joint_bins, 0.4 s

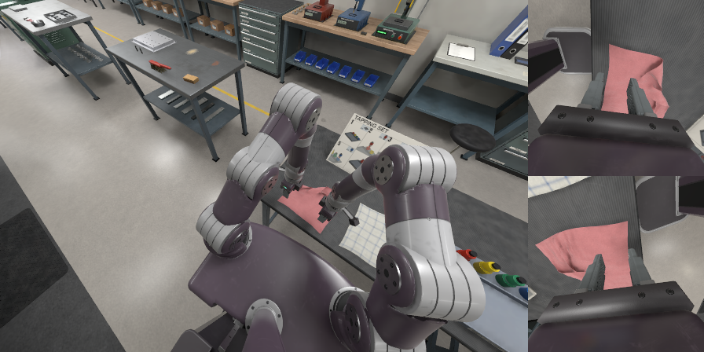R joints -25 29 32 107 -1 12 -54, 359 -53 122, 1 0 -100, -98 18 -1, 42. L joints -11 46 0 125 0 8 -89, 383 128 123, 0 0 -100, 99 -17 0, 42. Torso joints 832. Base. Camera 2 35 854, 46 27 -85, 51 -86 0

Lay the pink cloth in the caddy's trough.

130 133 131 126 128 122 127 113 130 135 130 124 128 124 126 113 128 128 128 128
